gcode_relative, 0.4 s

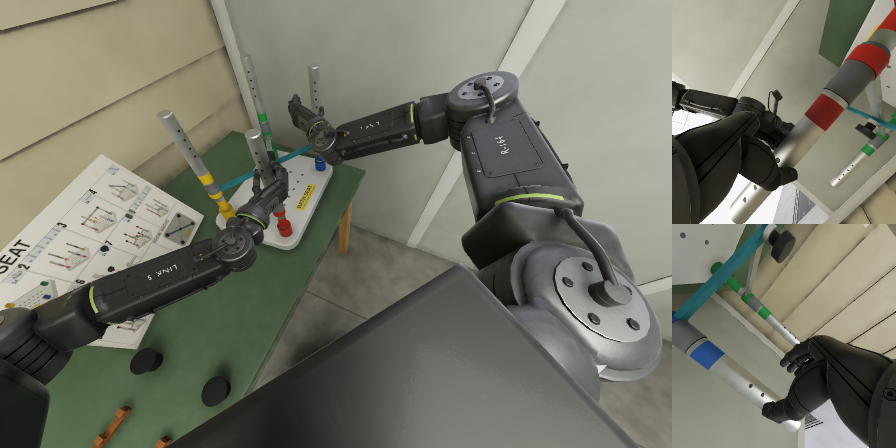R 707 -283 308, 76 -65 0, 65 76 0, 52, tips 12 7 104, 17 71 106, 3 72 106, -10 72 102, -23 73 92. L 539 -87 287, 98 -12 14, 11 99 10, 22, tips 9 -22 104, 18 -56 105, 4 -56 105, -11 -56 102, -23 -53 92. Base. Camera 117 -36 650, 49 -28 -82, -49 -87 0

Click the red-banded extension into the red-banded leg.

T1 G91 G1 X-0.3 Y-0.1 Z0.2 A0.0 B0.0 C0.0 S51.7
T2 G91 G1 X-0.6 Y0.0 Z0.5 A0.0 B0.0 C0.0 S6.5
T2 M100 (thumb) -5.0 17.5 11.5
T2 M100 (index) 0.6 -9.3 3.8
T2 M100 (middle) -0.3 -5.7 2.8
T2 M100 (ring) 0.3 -2.3 0.7
T2 M100 (little) -0.7 -1.3 -0.5
